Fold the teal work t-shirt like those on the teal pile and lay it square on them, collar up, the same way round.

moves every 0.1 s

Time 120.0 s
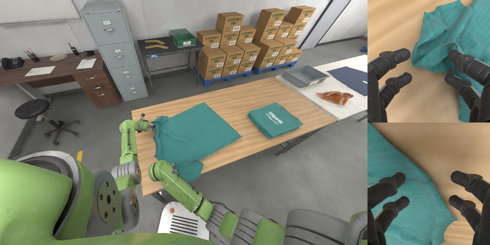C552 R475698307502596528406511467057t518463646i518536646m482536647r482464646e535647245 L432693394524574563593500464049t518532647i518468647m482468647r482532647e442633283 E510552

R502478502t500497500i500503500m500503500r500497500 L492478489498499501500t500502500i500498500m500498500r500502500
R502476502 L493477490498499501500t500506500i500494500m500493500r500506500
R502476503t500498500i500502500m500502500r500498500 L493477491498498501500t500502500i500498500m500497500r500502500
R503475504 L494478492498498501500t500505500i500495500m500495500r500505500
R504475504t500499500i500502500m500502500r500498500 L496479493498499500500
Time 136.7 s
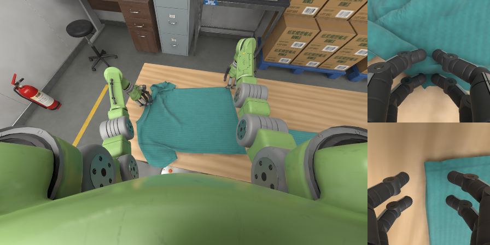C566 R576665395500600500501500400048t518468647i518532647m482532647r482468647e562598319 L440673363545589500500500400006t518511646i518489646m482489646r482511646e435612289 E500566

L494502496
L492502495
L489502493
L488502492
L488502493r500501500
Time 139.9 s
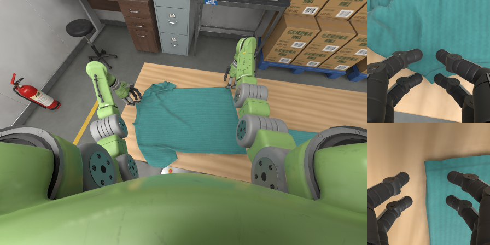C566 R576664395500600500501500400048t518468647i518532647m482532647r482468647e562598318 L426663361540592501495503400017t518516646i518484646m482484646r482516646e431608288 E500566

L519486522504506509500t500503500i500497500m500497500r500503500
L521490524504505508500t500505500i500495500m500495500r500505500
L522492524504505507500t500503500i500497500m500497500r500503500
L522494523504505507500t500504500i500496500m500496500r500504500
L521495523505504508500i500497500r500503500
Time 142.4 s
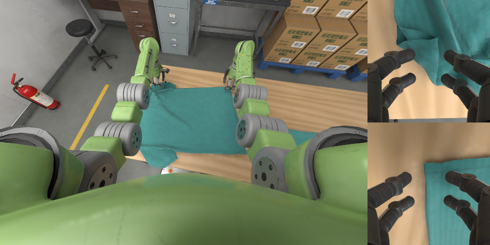C566 R575668394500600500502500400040t518472646i518528646m482527647r482473646e562599318 L457665397500600505469505405034t518526646i518476646m482475646r482524646e453596316 E500566

R497512496t500504499i500495499m500495499r500505499 L498513498499497500500t500499500i500501500m500501500r500499500
R498513496t500508498i500490497m500490497r500510497 L498513498499497500500t500496500i500506499m500506499r500494499
R498511496t500501500i500498500m500498500r500502500 L498511498499497500500t500502501i500496501m500496501r500504501
R498507497500499500500i500502501 L498508498m500497501r500503501
R499504497i500504502m500505502r500495502 L499505498500499500500
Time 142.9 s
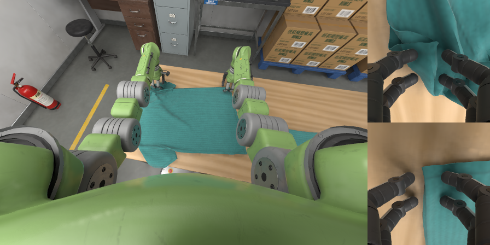C566 R574675394500600500503500400033t518475646i518524646m482523646r482476646e561600318 L456672397500600503473503404030t518524646i518478646m482477646r482523646e453595319 E500566

R499502497 L499503497
Ri500503501
Rm500503500
Ri500504501 L500499499
Rm500503500
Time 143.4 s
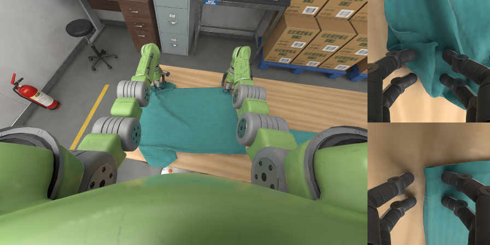C566 R574675394500600500503500400034t518474646i518524646m482525646r482474647e561600318 L456672398500600503473503404031t518524646i518477646m482476646r482524646e453595319 E500566

Ri500504502m500503501
Ri500505502
hold
Ri500505502 L500499497
Ri500505502
hold
Ri500506501 L500498498
Rm500501500
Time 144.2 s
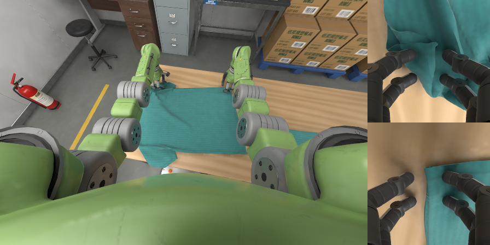C566 R574674394500600500503500400035t518474646i518525646m482527647r482474647e561600318 L456672397500600503473503404031t518524646i518477646m482476646r482524646e453596319 E500566

hold
Rt500504500i500498501m500496500r500504500 Lt500496500i500503500m500504500r500496500
Rt500505499i500493499m500492498r500508498 Lt500492498i500511497m500512497r500488497
Rt500501500i500500501m500499500r500501500 Lt500481493i500526489m500527489r500473489
Rt500501500i500498500m500498500r500503500 Lt500475489i500534483m500534483r500466483
Rt500510497i500486496m500486496r500514495 Lt500484493i500522490m500522490r500478490
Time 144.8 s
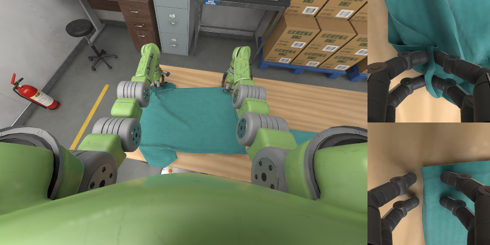C566 R574675394500600500503500400029t518477646i518523646m482523646r482478646e561600318 L456672397500600503473503404000t518510642i518493640m482492641r482508641e453596319 E500566

Rt500500501i500500501m500500501r500501500 Lt500494499i500509498m500511497r500489497
Rt500506499i500491498m500491498r500509498 Lt500493498i500510497m500512496r500488496
R500500498t500514495i500480492m500480492r500519492 Li500510497
Rt500525488i500467483m500467482r500534482 Lt500494498i500507498m500509496r500491496
Rt500519491i500474487m500474486r500526486 Lt500497500i500503500m500505499r500495499
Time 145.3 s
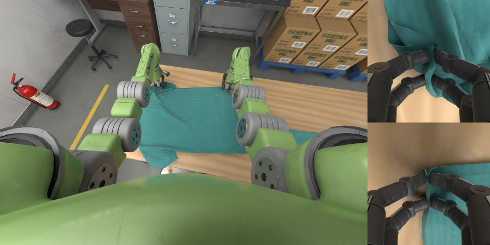C566 R574675393500600500503500400000t518491643i518507641m482508642r482493642e561600318 L456672397500600503473503404001t518511644i518494642m482492643r482508643e453596319 E500566

Rt500514494i500481491m500480490r500521490
Rt500518491i500475486m500473485r500526485 Lt500489495i500513494m500516493r500484493
Rt500520489i500473484m500472483r500528483 Lt500481490i500524486m500526485r500474485
Rm500471482r500529482 Lt500477487i500529482m500531480r500469480
Rt500521489
Ri500472483 Lt500477487i500529481m500531480r500469480
Li500530481
Rm500470482
Rt500521488
Rr500529481
Ri500471482r500530481 L499498498500499499500
L499496499501498499500
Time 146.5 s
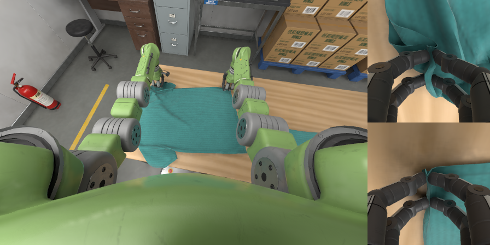C566 R574675394499600500503500400000t518491644i518507643m482508643r482494643e561600318 L456672397500600503474503403000t518509645i518494643m482492644r482508644e453596319 E500566

L499492501502497500500
L499489502503495500500
L499486505505493499500
L499485508507491499500m500532480
L499487510507489499500e500504497
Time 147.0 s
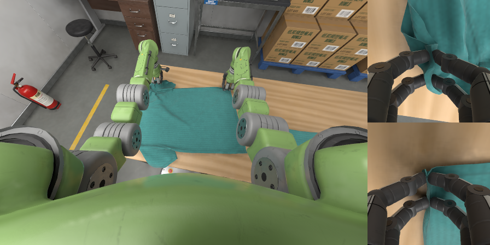C566 R574675394499600500503500400000t518491644i518507643m482508643r482494643e561600318 L455665401500599512487512402000t518509645i518494643m482492644r482508644e452597316 E500566

Re500497501 L499491512507489498500
L499496513507489497500r500468480
L499498514508489497500
L499502514508489496500
L500504515508490496500
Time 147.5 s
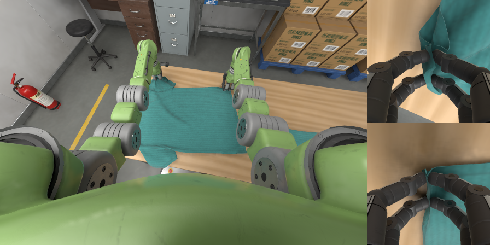C566 R574675394499600500503500400000t518491644i518507643m482508643r482494643e561600318 L455665410502597526509526404000t518509645i518494643m482492644r482508644e452598316 E500566

L500506516507490496500
L500508516507490496500
L500508514506492496500t500477487r500468479
L500508509505494497500
L500505506
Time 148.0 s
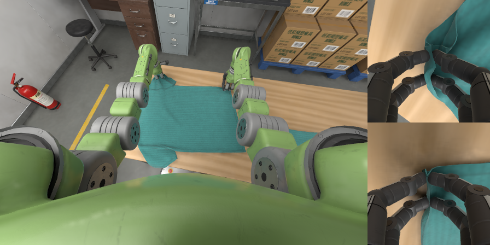C566 R574675394499600500503500400000t518491644i518507643m482508643r482494643e561600318 L455669418504593536525534409000t518509645i518494643m482492644r482508644e451597319 E500566

L500503502502498500500m500532479
L500500500
hold
hold
hold
R499498497 L500496497500501500500
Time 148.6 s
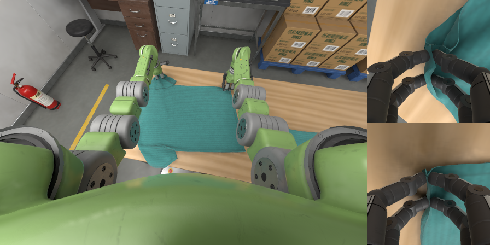C566 R574675393499600500503500400000t518491644i518507643m482508643r482494643e561600318 L455670419503593537526535410000t518509645i518494643m482492644r482508644e451597320 E500566

R500497497501500500500 L500493497500502501500
R500495497 L500487495500503502500
R500492496501500500500 L500483492500505502500
R499489495502500499500 L500477489499507503500
R499488493503500499500 L499474485499509505500
